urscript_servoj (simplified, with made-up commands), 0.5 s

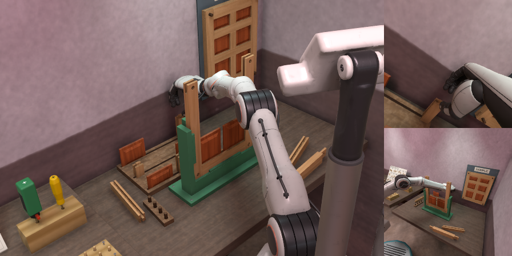R joints 45 57 56 63 31 -92, 790 -542 165, 39 -11 -91, 88 -25 40, 36, tips 21 38 176, 33 95 178, 9 95 178, -14 57 94, -31 55 85. Torso joints 430. Base. Camera -205 745 1133, 49 -67 -55, -83 -56 -5
servoj([0.7794, 1.0032, 0.9736, 1.1047, 0.5343, -1.5988])
rq_move(188)
set_thumb([0.021, 0.038, 0.176])
set_index([0.033, 0.095, 0.178])
set_middle([0.009, 0.095, 0.178])
set_ring([-0.014, 0.057, 0.094])
set_little([-0.031, 0.055, 0.085])
set_torso([0.430])
set_base([0.000, 0.000, 0.0000])

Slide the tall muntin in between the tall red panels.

servoj([0.7806, 1.0828, 0.9708, 1.2550, 0.5167, -1.7598])
set_thumb([0.022, 0.037, 0.176])
set_middle([0.009, 0.096, 0.178])
set_little([-0.030, 0.056, 0.084])
set_base([0.000, 0.000, 0.0001])
